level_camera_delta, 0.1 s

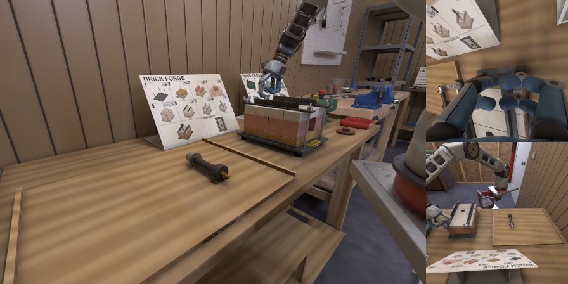R 224 100 914, -41 91 -5, 77 38 51, 0, tips -1 0 147, 18 11 109, -18 11 109, -18 -11 109. Base. Camera 1096, 0 34 94, 100 1 0

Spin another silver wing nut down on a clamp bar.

R517501516500500500500t500500500i500500500m500500500r500500500 B500500500
